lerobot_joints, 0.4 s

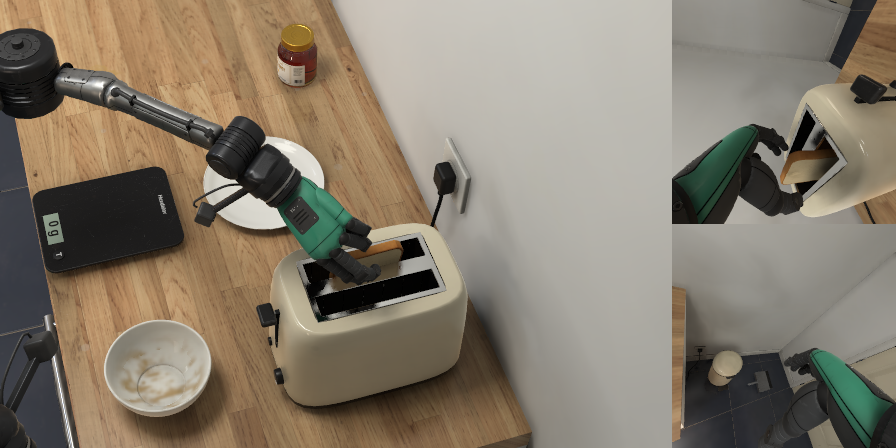R joints 124 18 -102 84 -93 76 -113, 540 12 352, 0 0 -100, 100 0 0, 96, tips 15 -12 123, 21 106 124, 4 106 125, -13 107 122, -28 104 102. L joints 70 81 -64 86 76 -40 -46, 584 538 233, 46 54 -71, -77 64 -1, 62, tips 14 -8 125, 24 -85 125, 7 -86 125, -10 -41 66, -21 -39 60. Torso joints 357. Camera 932 -283 1442, -26 55 -79, 89 46 3
{"right_j1.pos": 124.3, "right_j2.pos": 17.8, "right_j3.pos": -102.4, "right_j4.pos": 83.5, "right_j5.pos": -92.7, "right_j6.pos": 75.9, "right_j7.pos": -113.5, "right_grip.pos": 100, "right_thumb_x.pos": 14.9, "right_thumb_y.pos": -12.0, "right_thumb_z.pos": 123.1, "right_index_x.pos": 21.1, "right_index_y.pos": 105.6, "right_index_z.pos": 124.2, "right_middle_x.pos": 3.9, "right_middle_y.pos": 106.3, "right_middle_z.pos": 125.3, "right_ring_x.pos": -12.6, "right_ring_y.pos": 106.7, "right_ring_z.pos": 121.6, "right_little_x.pos": -28.2, "right_little_y.pos": 104.3, "right_little_z.pos": 102.2, "left_j1.pos": 70.2, "left_j2.pos": 80.5, "left_j3.pos": -63.6, "left_j4.pos": 86.1, "left_j5.pos": 76.0, "left_j6.pos": -39.7, "left_j7.pos": -46.4, "left_grip.pos": 65, "left_thumb_x.pos": 14.5, "left_thumb_y.pos": -8.2, "left_thumb_z.pos": 124.8, "left_index_x.pos": 23.5, "left_index_y.pos": -85.4, "left_index_z.pos": 125.4, "left_middle_x.pos": 6.6, "left_middle_y.pos": -85.7, "left_middle_z.pos": 125.3, "left_ring_x.pos": -9.7, "left_ring_y.pos": -40.5, "left_ring_z.pos": 66.0, "left_little_x.pos": -20.9, "left_little_y.pos": -38.7, "left_little_z.pos": 59.7, "t1.pos": 356.8}

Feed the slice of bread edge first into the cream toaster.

{"right_j1.pos": 124.3, "right_j2.pos": 17.8, "right_j3.pos": -102.4, "right_j4.pos": 83.6, "right_j5.pos": -92.7, "right_j6.pos": 75.9, "right_j7.pos": -113.4, "right_grip.pos": 100, "right_thumb_x.pos": 14.9, "right_thumb_y.pos": -12.0, "right_thumb_z.pos": 123.1, "right_index_x.pos": 21.1, "right_index_y.pos": 105.6, "right_index_z.pos": 124.2, "right_middle_x.pos": 3.9, "right_middle_y.pos": 106.3, "right_middle_z.pos": 125.3, "right_ring_x.pos": -12.6, "right_ring_y.pos": 106.7, "right_ring_z.pos": 121.6, "right_little_x.pos": -28.2, "right_little_y.pos": 104.3, "right_little_z.pos": 102.2, "left_j1.pos": 71.3, "left_j2.pos": 81.2, "left_j3.pos": -62.5, "left_j4.pos": 87.6, "left_j5.pos": 75.9, "left_j6.pos": -42.0, "left_j7.pos": -45.8, "left_grip.pos": 65, "left_thumb_x.pos": 15.0, "left_thumb_y.pos": -9.0, "left_thumb_z.pos": 124.2, "left_index_x.pos": 23.5, "left_index_y.pos": -85.6, "left_index_z.pos": 125.4, "left_middle_x.pos": 6.6, "left_middle_y.pos": -85.8, "left_middle_z.pos": 125.3, "left_ring_x.pos": -9.7, "left_ring_y.pos": -40.6, "left_ring_z.pos": 65.2, "left_little_x.pos": -20.6, "left_little_y.pos": -38.6, "left_little_z.pos": 59.7, "t1.pos": 356.8}
